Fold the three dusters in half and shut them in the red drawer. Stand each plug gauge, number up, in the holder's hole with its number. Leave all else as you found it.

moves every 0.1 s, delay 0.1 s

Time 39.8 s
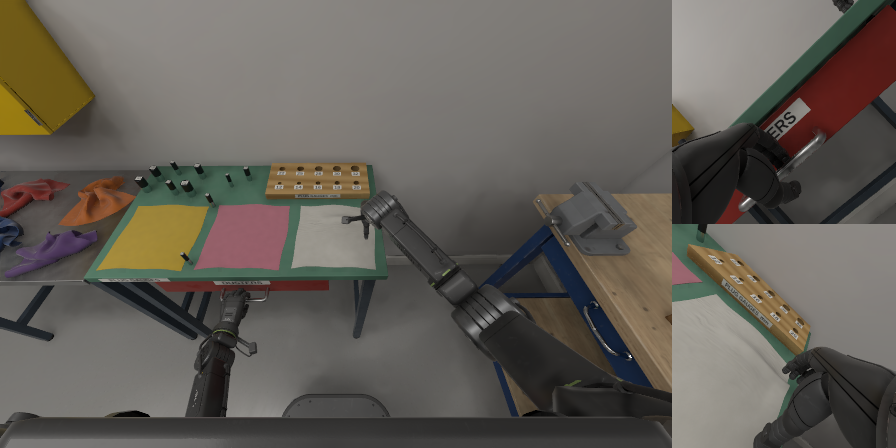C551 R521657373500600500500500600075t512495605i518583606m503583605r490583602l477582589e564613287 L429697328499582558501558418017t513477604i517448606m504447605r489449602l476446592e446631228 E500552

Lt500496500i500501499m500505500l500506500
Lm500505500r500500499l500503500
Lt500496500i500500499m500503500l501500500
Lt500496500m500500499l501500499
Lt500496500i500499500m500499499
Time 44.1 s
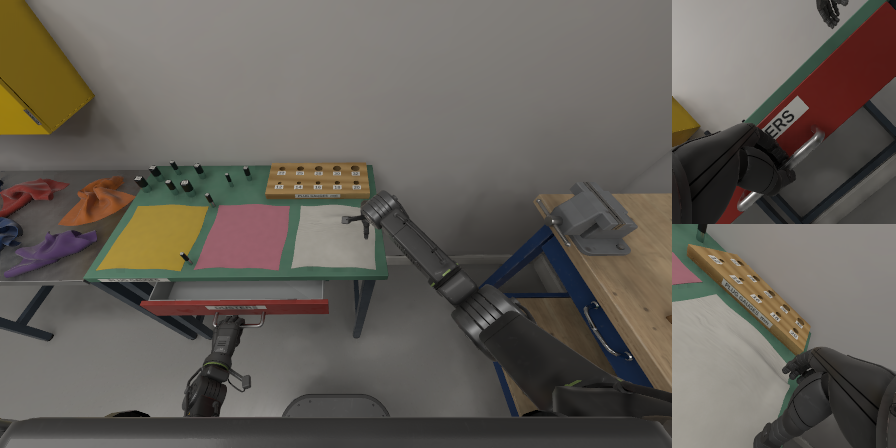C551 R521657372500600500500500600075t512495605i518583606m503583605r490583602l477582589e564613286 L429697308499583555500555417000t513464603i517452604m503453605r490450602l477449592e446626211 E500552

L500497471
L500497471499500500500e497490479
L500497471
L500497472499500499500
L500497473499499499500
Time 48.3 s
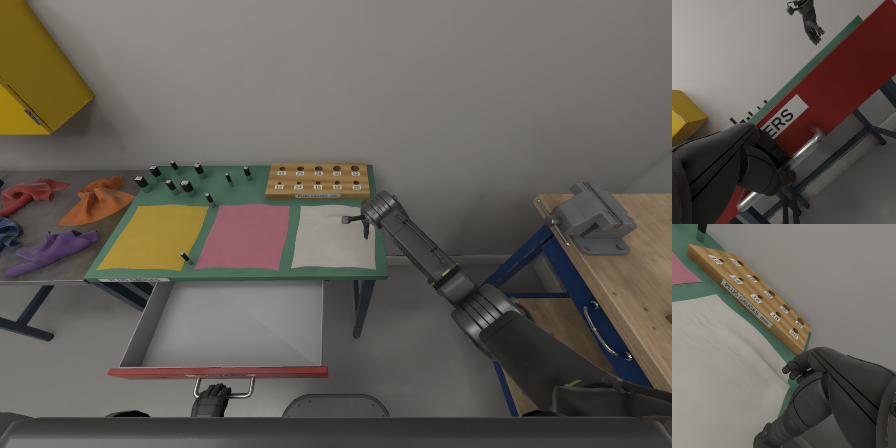C551 R521657373500600500500500600075t512495605i518583606m503583605r490583602l477582589e564613287 L429697266500588548500548412000t513464603i517453605m504454605r489450602l477450592e446611186 E500552

L500498483499499499500e496492492
hold
hold
hold
hold
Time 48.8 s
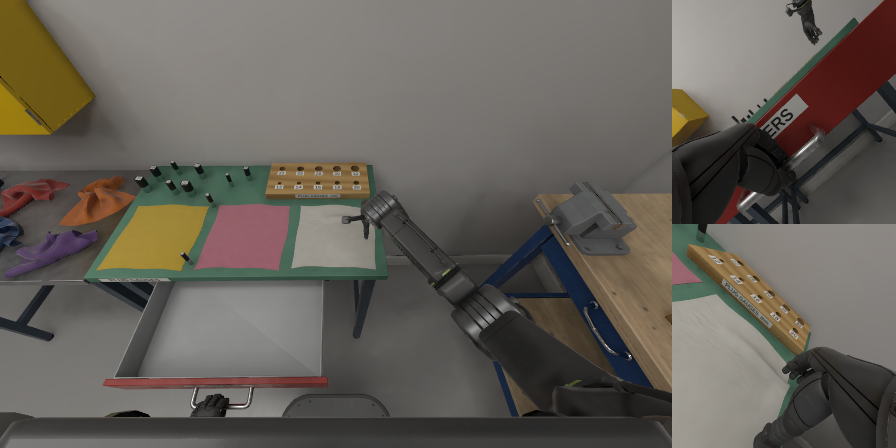C551 R521657373500600500500500600075t512495605i518583606m503583605r490583602l477582589e564613287 L429697261499588547501547412000t513464603i517453605m504454605r489450602l477450592e445608184 E500552

Lt501483492i501508497m500503499r500502499l500504499
Lt500494498i500503499m500501500r500501500l500501500
Lt500501500i499500500m500499500r500499500l500499500
Lt500501500i499499500r500499500
Lt500501500i500498500m500498500r500498500l500498500
Lt500502499m500498499r500498500l500497500
Lt500507500i500495500m500494500r500494500l499494500
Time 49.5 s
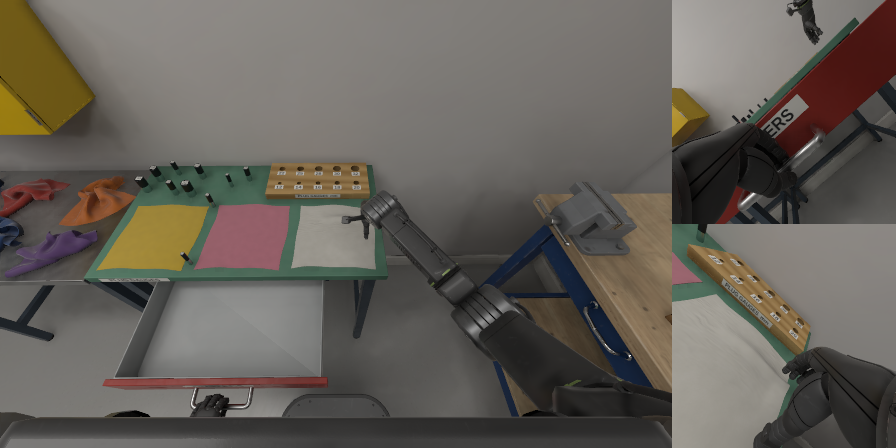C551 R521657373500600500500500600075t512495605i518583606m503583605r490583602l477582589e564613287 L429697261499588547501547412004t513467604i517450605m503451606r489448602l477448592e445608184 E500552

Lt500514500i500487499m500488499r500489500l500491500
Lt500512501i500487500m500488500r500491500l500492500
Li501494500m500494500r500496500
Li501501500r500501500
Lt500502500i500503500
Lm500501500
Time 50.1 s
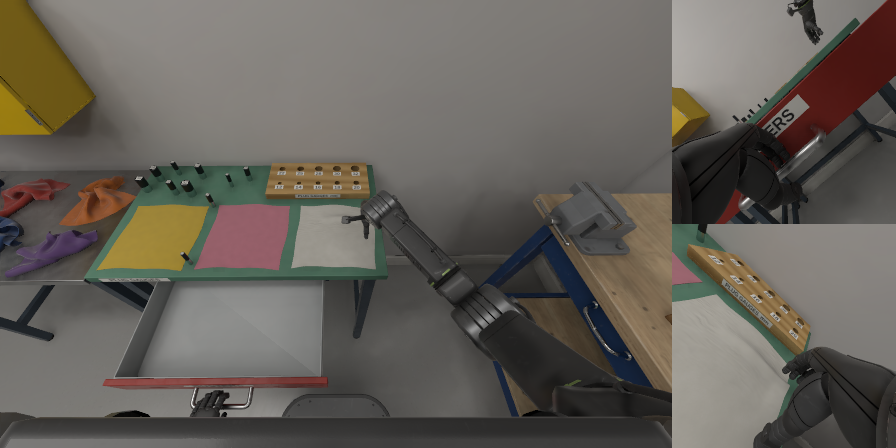C551 R521657373500600500500500600075t512495605i518583606m503583605r490583602l477582589e564613287 L429697261499588547501547412029t513481604i518439605m503439605r489439602l477438592e445608184 E500552

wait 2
L500491495
L500482490
L500474487
L501470486
L501466490
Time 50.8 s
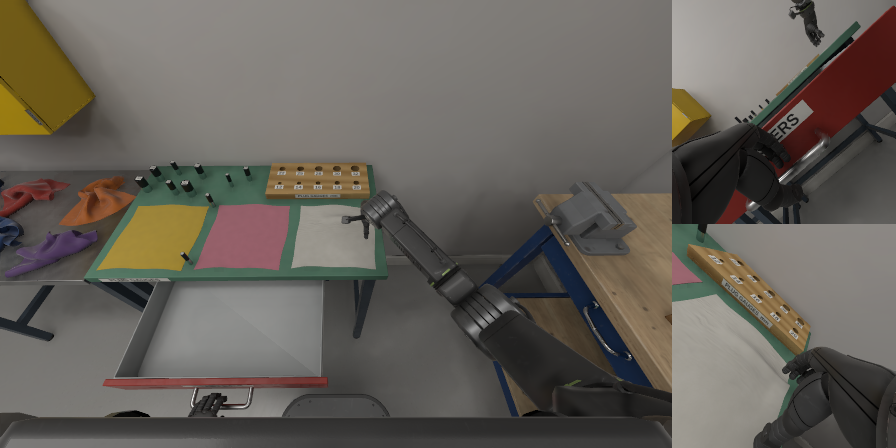C551 R521657373500600500500500600075t512495605i518583606m503583605r490583602l477582589e564613287 L429693259500588547501547412029t513482604i517440605m503440605r489439602l477438592e445605181 E500552

L501463494
L501461498
L502459502t500503500i500496500m500496500r500496500l500497500e501473483
L503459507t500509500i500491500m500491500r500491500l501493500e513479487
L504461512t500514500i500486500m500486500r500486500l500487499e526486493
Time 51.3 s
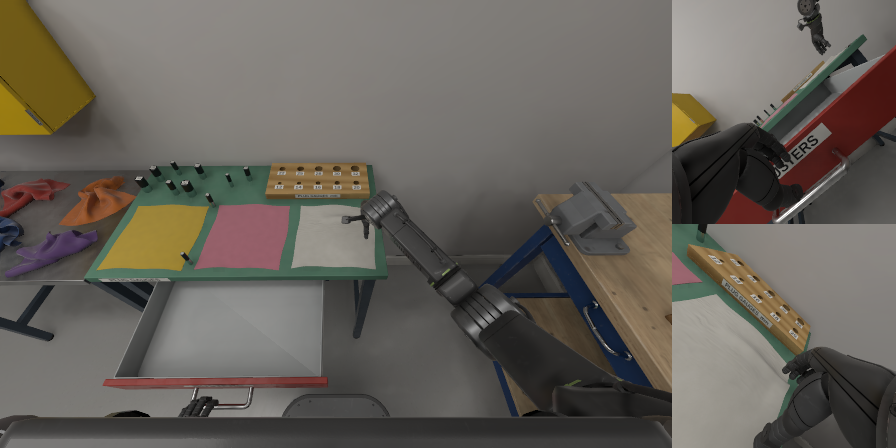C551 R521657373500600500500500600075t512495605i518583606m503583605r490583602l477582589e564613287 L429680257500589547501547411030t513482604i517439605m503439605r489439602l477437592e445595173 E500552

L505466520499500500500t500517500i500483500m500483500r500483500l500485497e522494497
L505471528497500500500t500515500i500485500m500485500r501486500l499487496e504498499
L506476536496500500500t500510500m500491500l500492497e476502501
L506477543497500501500r500496500e448504504
L507478546497500500500e425506512
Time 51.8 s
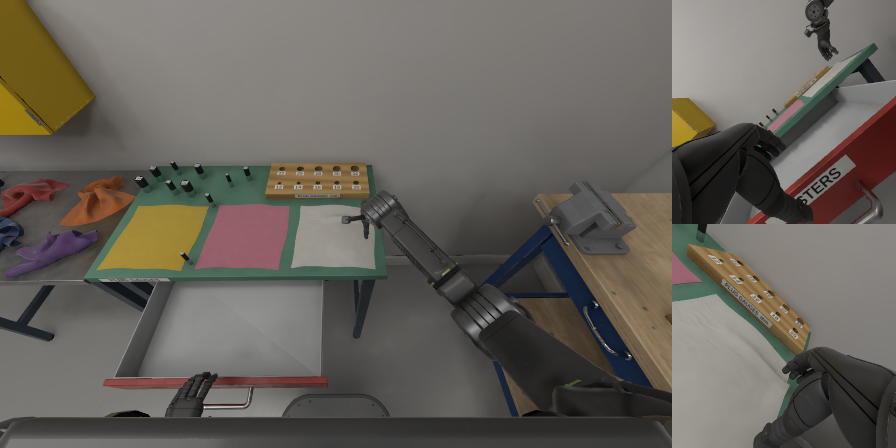C552 R523651369500600500500500600075t512495605i518583606m503583605r490583602l477582589e565607284 L433662259500589545501545411070t513502605i517419605m503419605r489419602l477419589e451585167 E500552

L509478548497500500500e410508524
L511480548496500500500e407512538
L513482549496500500500
L515484549495500500500
L517487549494500500500
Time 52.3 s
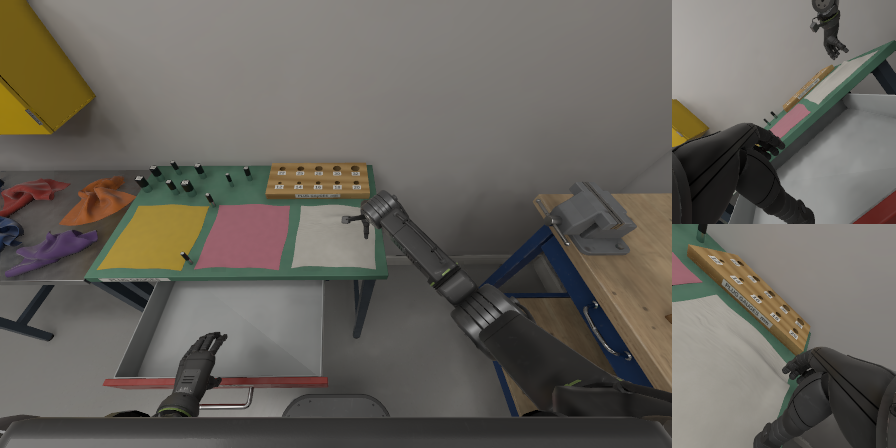C551 R521657373500600500500500600075t512495605i518583606m503583605r490583602l477582589e564613287 L435660283500592540501540408075t513505605i517417605m503417605r489417602l477417588e418595180 E500552

L520490549493500501500
L522493549492500501500
L524495549492501501500e485535567
L525496550492501500500e494534567
L525496550493501500500e502533566
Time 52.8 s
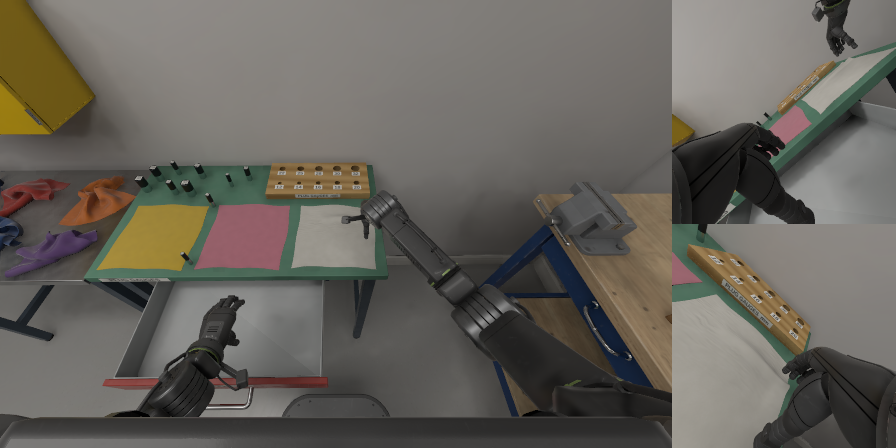C551 R521657373500600500500500600075t512495605i518583606m503583605r490583602l477582589e564613287 L442656302499595532502532405075t513504605i517417605m503417605r489416602l477417588e403607203 E500552

L525495550493501500500
L525495550493501500500
L525495550493500500500
L525496550493500499500
L525496549493500499500
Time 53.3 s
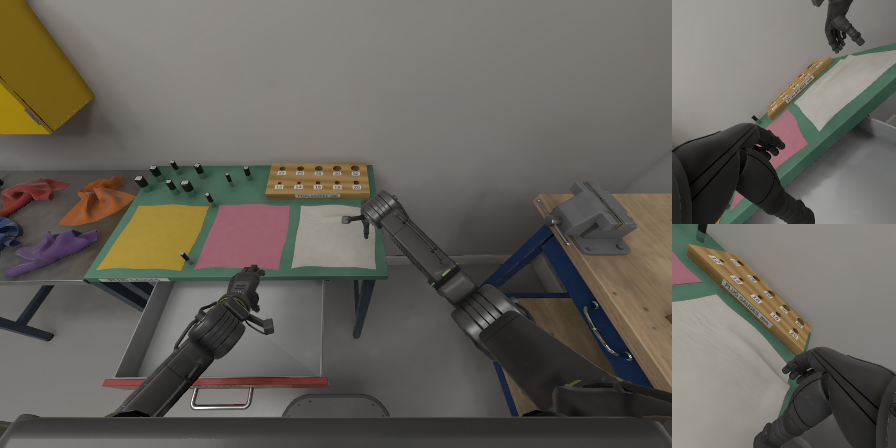C551 R521657373500600500500500600075t512495605i518583606m503583605r490583602l477582589e564613287 L451656320499597523501523403075t513504605i517417605m503417605r489416602l477417588e406619227 E500552

L525496548494501499500
L524495547494501500500
L523496546494500500500
L523497545494500500500
L522498544495500500500
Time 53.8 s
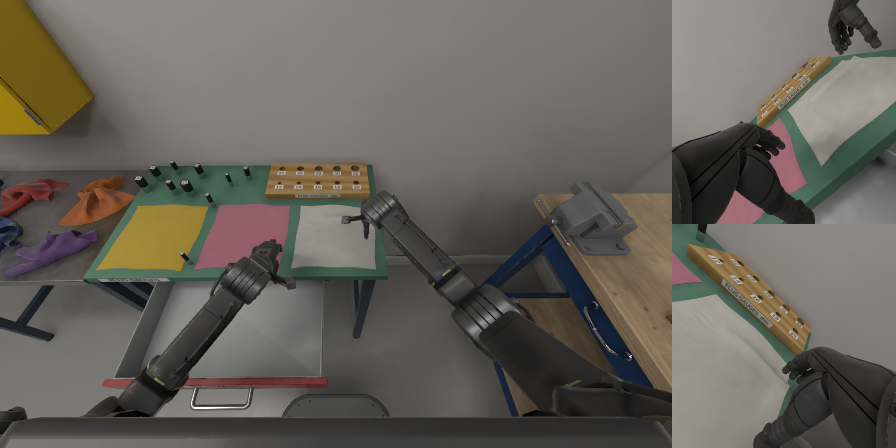C551 R521657373500600500500500600075t512495605i518583606m503583605r490583602l477582589e564613286 L460655338500599514501514401075t513504605i517417605m503417605r489416602l477417588e417625248 E500552

L521500543495500500500
L519502541496500500500
L518504539496500500500e523490542
L517505537497500500500e518487541
L516505536497500500500e518485540
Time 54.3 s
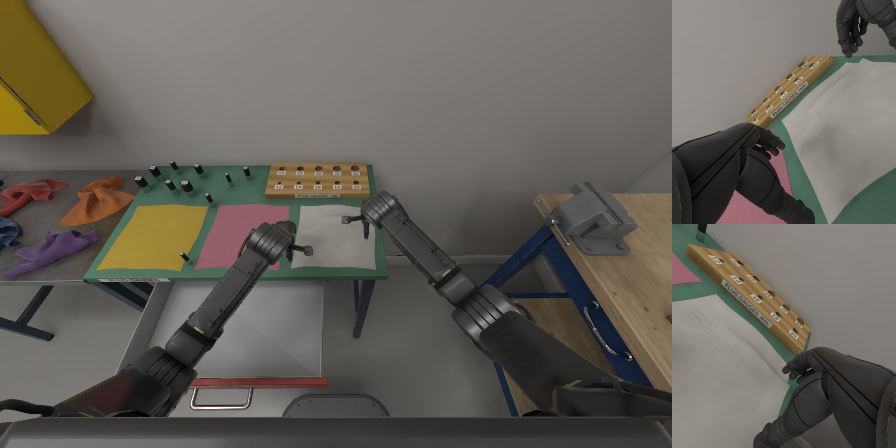C551 R521657372500600500500500600075t512495605i518583606m503583605r490583602l477582589e564613286 L468655355500600507501507400075t513504605i517417605m503417605r489416602l477417588e427624265 E500552

L516505535497500500500e519485537
L515505534497500500500e519483536
L514505532497500499500e519483534
L512505529
L509503520
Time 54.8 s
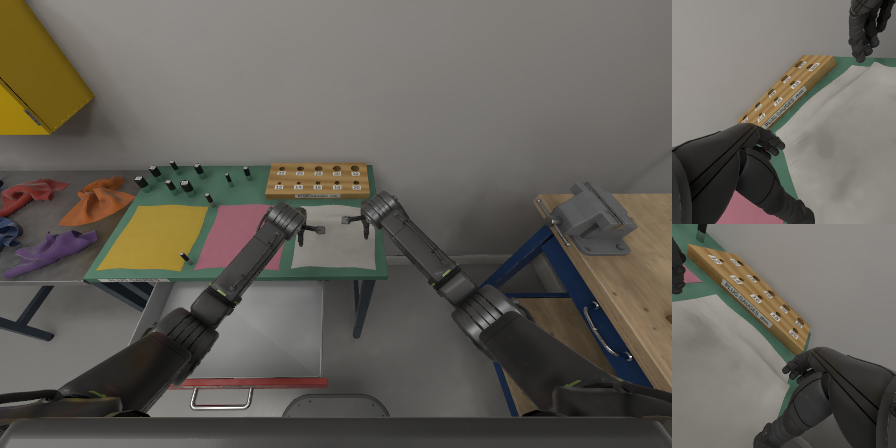C551 R521657372500600500500500600075t512495605i518583606m503583605r490583602l477582589e564613286 L473658368500600502501502400075t513504605i517417605m503417605r489416602l477417588e434618279 E500552

L505501511499500500500
L502500504500500500500
hold
hold
hold
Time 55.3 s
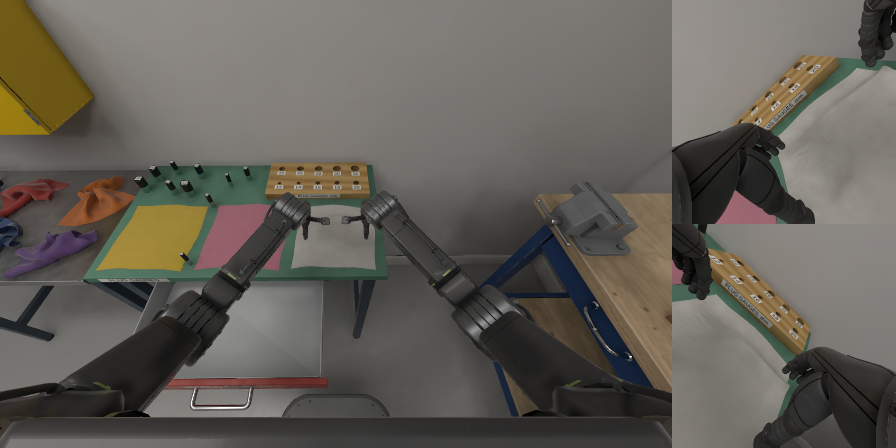C551 R521657372500600500500500600075t512495605i518583606m503583605r490583602l477582589e564613286 L476659373500600500501500400075t513504605i517417605m503417605r489416602l477417588e438615284 E500552

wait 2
R499503499 L500503499
R499508500 L500506499
R499513500 L500510499
R498516500500499500500 L500512499
R498518500 L500514499
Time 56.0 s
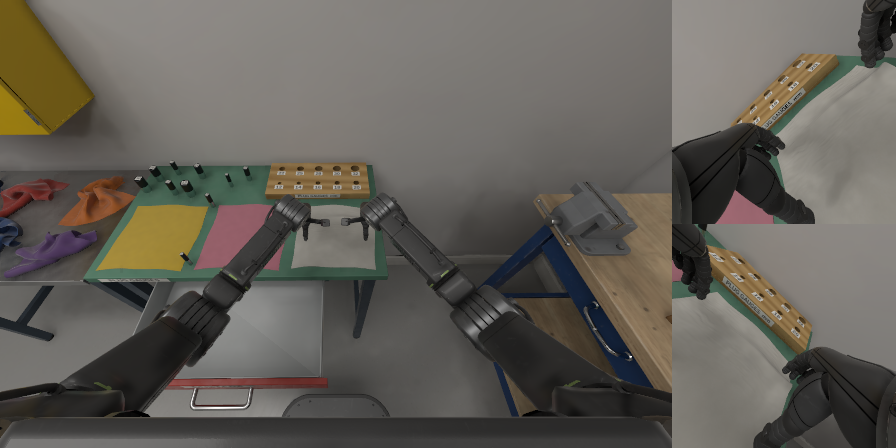C551 R520659373500600500500500600075t512495605i518583606m503583605r490583602l477582589e563614286 L476661373500600500501500400075t513504605i517417605m503417605r489416602l477417588e438615284 E500552

R498518500 L500515498
R499517500 L500513499
R499515500 L500512498
R499511500 L500508499
hold
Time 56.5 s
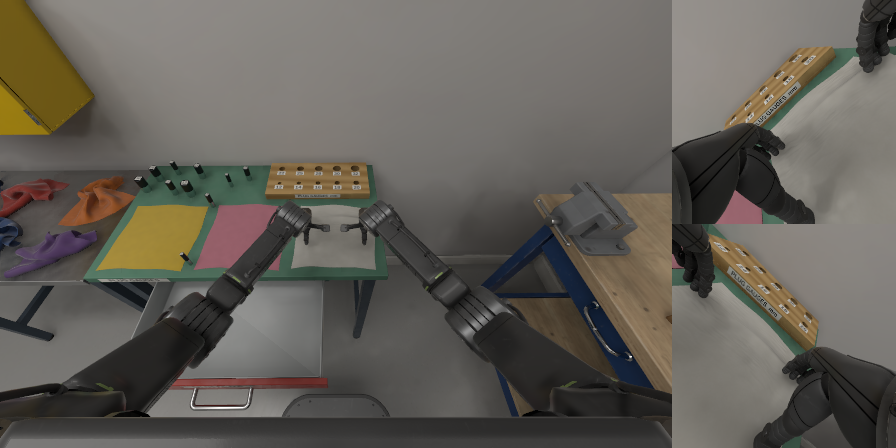C551 R520666373500600500499500600075t512495605i518583606m503583605r490583602l477582589e561614286 L476666373500600500501500400075t513504605i517417605m503417605r489416602l477417588e439616284 E500552

hold
hold
hold
R500501499 L500500499
R500502499 L500502499
R500504499 L500503499
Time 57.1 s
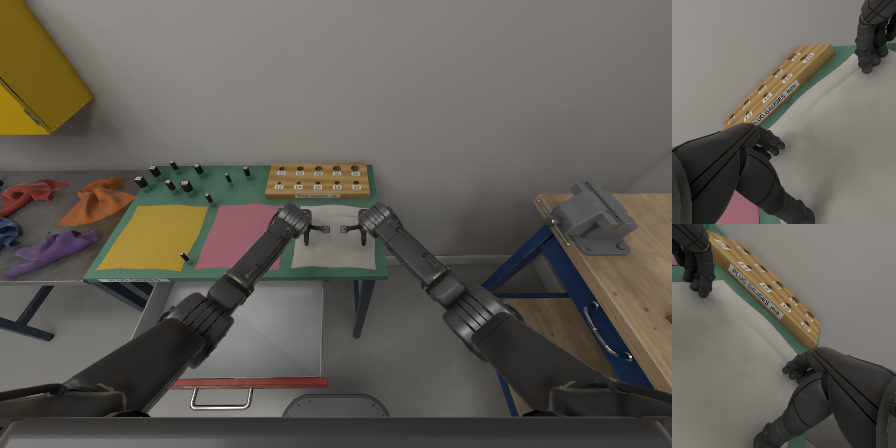C551 R520667373500600500499500600075t512495605i518583606m503583605r490583602l477582589e560614286 L476667373500600500501500400075t513504605i517417605m503417605r489416602l477417588e439616283 E500552

R500504499 L500504499
hold
hold
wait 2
L500500499
R500500499t500502500i500498500m500498500r500498500 Lt500498500i500503500m500502500r500502500l500499500
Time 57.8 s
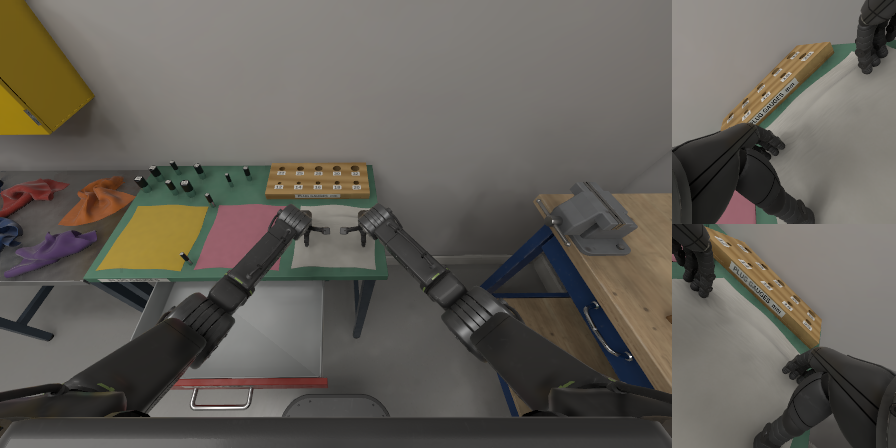C551 R520669373500600500499500600075t512495605i518583606m503583605r490583602l477582589e559614286 L476669373500600500501500400075t513504605i517417605m503417605r489416602l477417588e440616283 E500552

Rt500503500i500499500m500499500r500494500l500497502 Lt500495501i500503501m500501500r500506500l500504502
Rt501508501i500496500m500497500 Lt500498500i500502500m500502500r500501500l500499500
Rt500499500i500501500m500499500r500499500l500499500 Lt500495500i500503500r500505500l500503502
Rt500505500i500497500m500497500r500497500l500497501 Lt500490501i500505500m500504500l500504502
Rt500498499i500501500m500500501r500503500l500503499 Lt500484501i500508501m500506500r500504500
Rt500502500i500498500m500499500r500499500l500499501 Lt500490500i500505500r500503500l500504502
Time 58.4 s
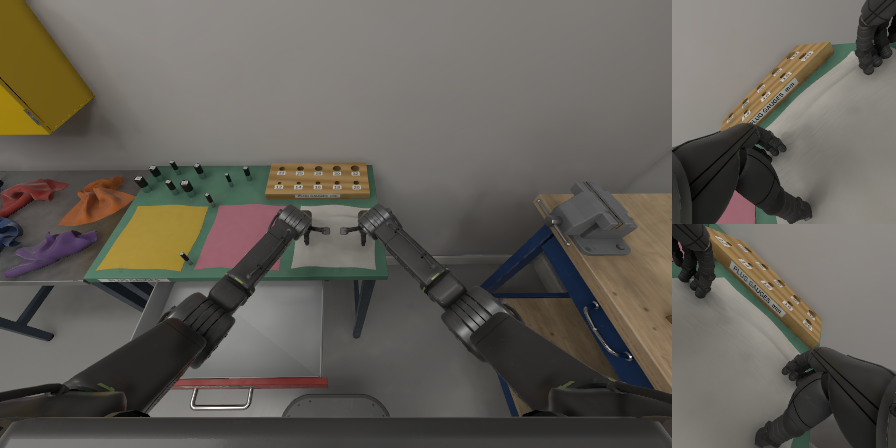C551 R520669373500600500499500600067t512500605i518579606m503580605r490577602l477579590e559614286 L476669374500600500501500400064t513498605i517423606m503419605r489423602l477421590e440616284 E500552

Rt500507500i500495500m500496500r500497500l500497501 Lt500495500i500502500m500503500r500503500l500503501
Rt500500499i500499500m500498500r499500500l500499500 Lt500499500
Rt500502500i500499500r500497500l500498501 Lt500501500i500498500r500500499l500499500
Rt500496500i500502500r500503500l500502500 Lt500504500i500496500m500499501r500497500l499496499
Rt500497500 Lt500506499i500495499m500498500r500495500l499495498
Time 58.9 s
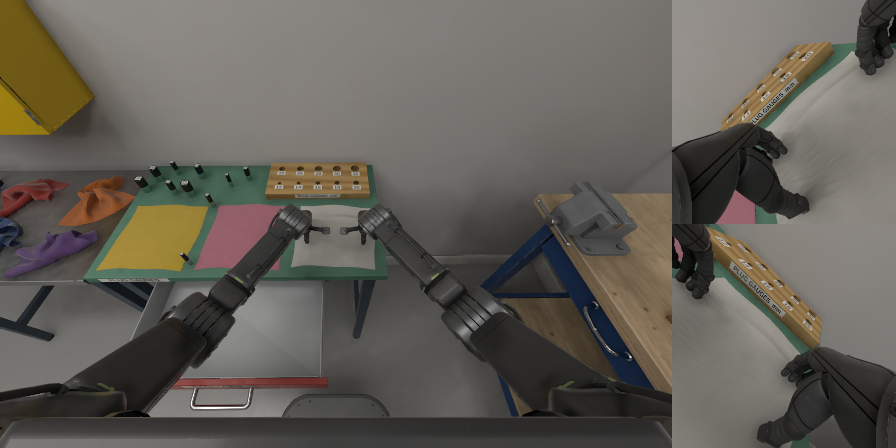C551 R520669373500600500499500600063t513503605i518577606m503578605r490576602l477578591e559614286 L476669374500600500501500400057t513494605i517426606m503423605r489426602l477425592e440616284 E500552

Rt500500499i500499500m500499500r500501500 Lt500504499i500498499m500501500r500499500l500499500
Rt500504500i500499500r500495500l500497501 Lt500496500i500503500m500502500r500505500l500504501
Rt500501500m500498500r500499500l500501500 Lt501488500i500507501m500504500r500506500
Ri500499500 Lt501487500i500508501m500505500r500505500l500504500
Rt500501500m500497500r500499500l499501500 Lt501489499i500506500m500505500r500504500l500503500
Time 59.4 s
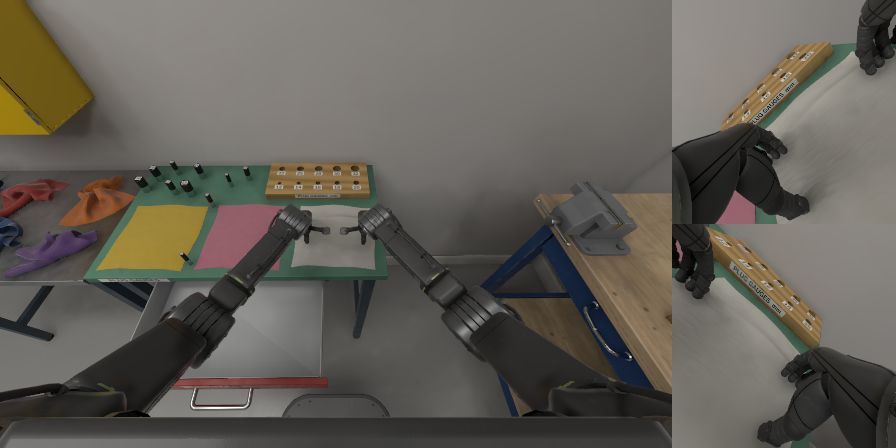C551 R520669373500600500499500600062t513503605i518577606m503578605r490575603l477575592e559614286 L476669374500600500501500400057t513494605i517426606m503424605r489427602l477426592e440616284 E500552

Rt500503500i500501500m500499500r500496500l500498501 Lt500491499i500505499m500505500r500504500l500504500
Rt500508500i500498500m500499500 Lt500495499i500505499m500505500r500506500l500505500
Rt500500499i500501500r500499500l500499500 Li500504500m500506500r500507500l500506500
Rt500504500i500498500m500498500r500498500l500498500 Lm500506500r500506500l500505500
Rt500499500i500499500r500499500l499500500 Lt500502500i501500500m500503500r500501500l500501500
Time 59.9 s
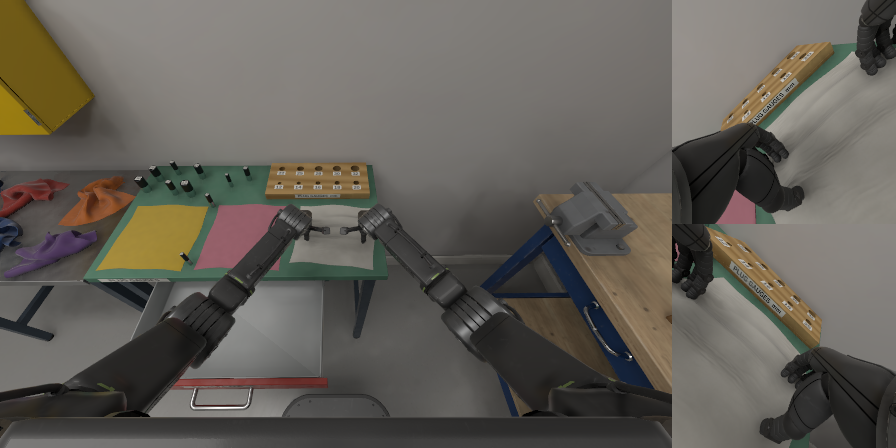C551 R520669373500600500499500600057t513507604i518576606m503576605r490573603l477574592e559614286 L476669374500600500501500400039t513484604i517434605m503430605r489436602l477434592e440616284 E500552

Ri500497500m500496500 Lt499506501i500496500m500499500r500494500l500497500
Rt500500501i500501500m500499500 Lt499509501i500494500m500497500r500491500l500491500
Rt500506500i500499500m500499500r500498500l501498500 Li500494500m500497500r500492500
Rt500499500m500498500r500500499l501500500 Lt500507500i500497500m500497500
Rt500501500i500499500m500499500r500498500l501498500 Lt500506500m500497500
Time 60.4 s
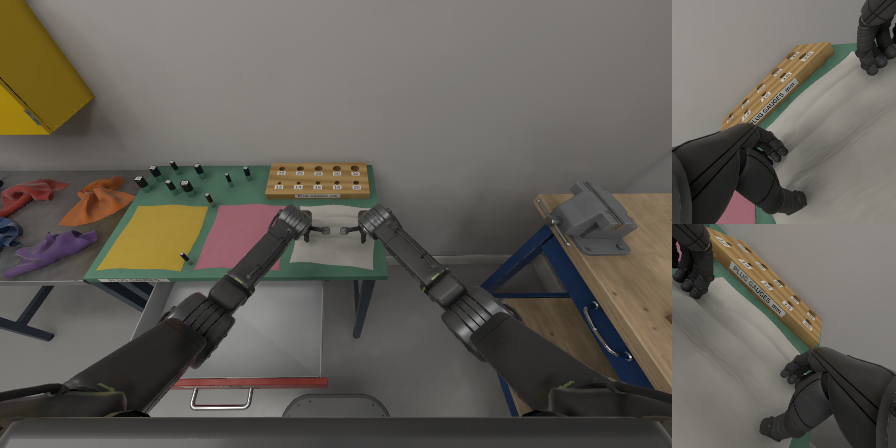C551 R520669373500600500499500600053t513509605i518575606m503574605r490571603l477573592e559614286 L476669374500600500501500400048t513490605i517429605m503429605r489428602l477427592e440616284 E500552

Rt500507499i500496500m500496500r500497500l500497500 Lt500506499
Rt501514499i500493500m500494500 Lt500505499
Rt501514498i500493500m500494499l500498500
Rt500508499i500494500m500494500r500496500l500496500 Lt500501500
Ri500495499m500494499r500493500l500493500 Lt500498501m500498501
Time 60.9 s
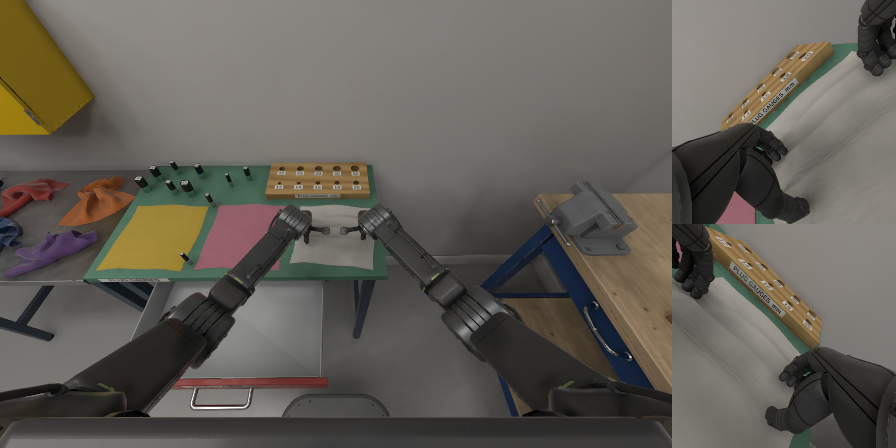C551 R520669373500600500499500600034t513521604i518568606m503569605r490568602l477570592e559614286 L476669373500600500501500400055t512496604i517428605m503428605r489427602l477426592e440616284 E500552

Rt499489501i500500499m500499500r499500500l500501500
Rt499484501i500507500m500506500r500507500l500507500 Lt500498500
Ri500507501 Lt501500500
Rt500492500i500504500l500504499 Lt500495500i500503500m500501500r500506500l500505500
Ri500501500 Lt501489500i500506500m500504500r500507500l500506500
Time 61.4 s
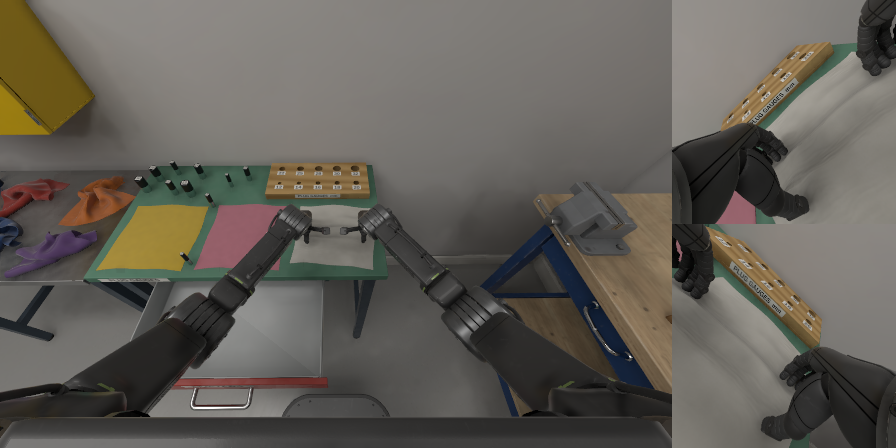C551 R520669373500600500499500600050t512508604i518572606m503571605r490571602l477573592e559614286 L476669374500600500501500400053t513494605i517428605m503428605r489428602l477426592e440616284 E500552

Rl500501500 Lt500490500
R500500500 L500501500499500500500t500494500m500504500r500504500l499504500
R500501500t500503500i500497500m500497500r500497500l500497500 L499502500498500500500t500494499i500504499m500505499r500505500l499505500
Rt500505500i500498500m500499500r500495500l500494500 Lt500496500i500503500m500505500r500505500l500505500
Rt500501500i500500499r500498500l500496500 L500502499498500500500t500498500m500505500r500504500
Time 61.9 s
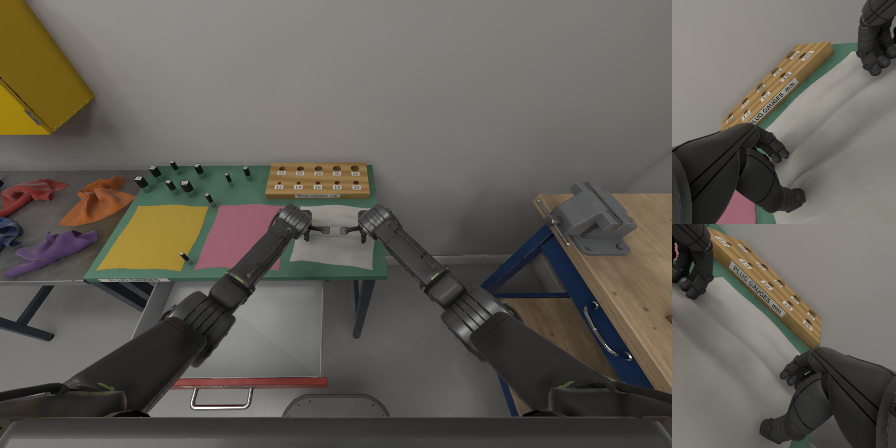C551 R520669374500600500499500600051t512508604i518571606m503571605r490571602l477572592e559614286 L476669374500600500501500400040t513485604i517435605m503431605r489437602l477435592e440616284 E500552

Rt500502500i500499500r500498500 Lm500505500r500503500l500503500
Rt500507500i500496500m500498500r500497500l500498500 L500502498i500502500m500505500r500503500l500503500
Rt501513499i500493500m500496500
Rt501516498i500491500m500495500r500497500l500498500 Li500501500
Rt501515498i500491500m500494500r500497500l500497500 Lt500501500i500499500m500504500r500498500l500498500
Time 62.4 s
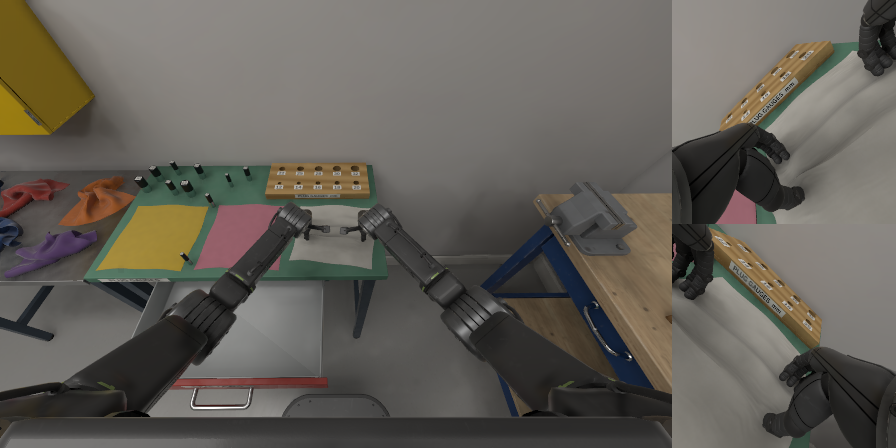C551 R520669374500600500499500600040t513516604i518567605m503569605r490566602l477567592e559614286 L476669374500600499501499400037t513484605i517437605m503433605r489442602l477440592e441615285 E500552

Rt500508498i500493499m500494499r500495500l500495500 Lt500502500i500498500m500502500r500494500l500494500
R500501498t500501500i500494499m500495500r500494500l500494500 Lt500503500i500497500m500501500r500492500l500492500
Rt500497501r500494500l500494500 Li500497500
Rt500496501i500497500 Li500497500
Rm500498500 Lt500499500i501500500m500504500r500501500l500501500
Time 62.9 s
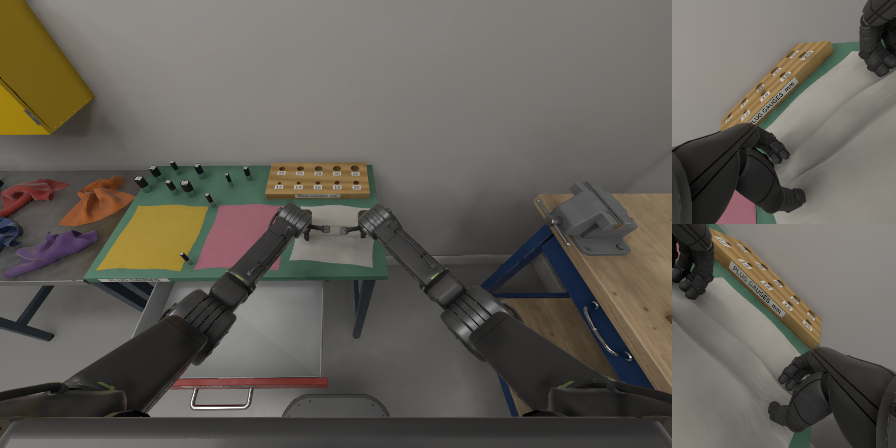C551 R520669374500600500499500600025t513525603i518562605m503562605r490559602l477561592e559614286 L476669374500600499501499400041t513487605i517435605m503432605r489434602l477432592e440615285 E500552

Rt500496501i500499500m500499500r500501500l500502500 Lt500494499i500503500m500501500r500505500l500506500
Rt499493501i500501500m500501500r500505500l500505500 Lt500488498i500506499m500503499
Rt499492501i500502500m500502500r500507500l500507500 Lt501484497i500508499m500504500
Rt499493501 Lt501488498r500502500
Rt500493501i500503501m500502501 Lt500495499m500504500r500503500l500502500
Rt500496501i500500501m500500501r500498500l500499500 Lt500500501m500505500r500504500l500503500
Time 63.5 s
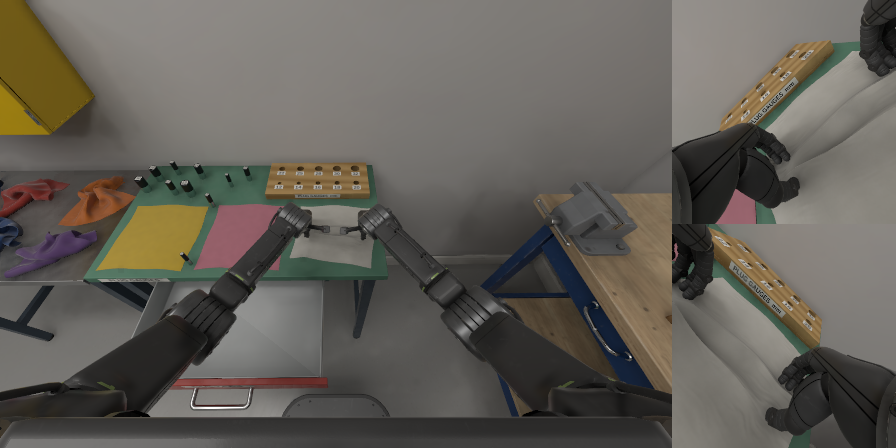C551 R520669374500600500499500600031t513519604i518562605m503563605r490563603l477565592e559614286 L476669374500600499501499400026t513474603i518439605m503433605r489438602l477438592e441615285 E500552

Rt500496501m500499501 Lt499503501r500504500l500504500
Rt500497500 Lt499504501
Rm500499500 Lt500504501i500499501
Lt500504501
Rt500499500
Rm500499500 Lr500501500l500501500
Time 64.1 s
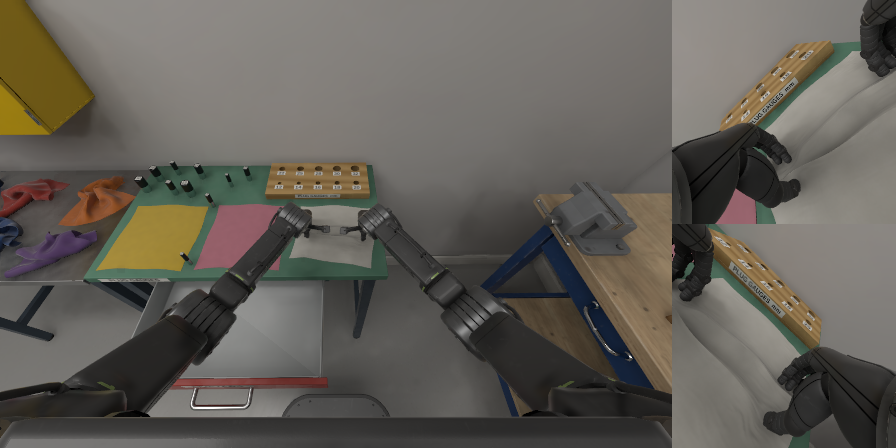C551 R520669374500600500499500600035t513514605i518562606m503562605r490562603l476565592e559614286 L476669374500600499501499400026t513477604i518442605m503434605r489443602l477442592e441615285 E500552

Lt500501500
Rt500501500i500500499 Lt500501500i500499500
Rt500504500i500498500m500497500r500498500l500498500 L500502499t500501500m500504500
R500501499t500505499i500496499m500498499r500494500l500493500 L500501501500500500500t500502500m500505500r500499500l500499500
R500501500t501511498i500493499m500497499 L500501503501500500500t500499500i500501500m500501500
Rt501516497i500490498m500495499r500495500l501495500 L500501505t500493499i500503500m500501500
R500501501 L500501506t501487497i500506499m500502500
R500500501t501509498i500492499m500496500r500497500l500497500 L500500507t501486496i500506498m500502499r500501500l500501500
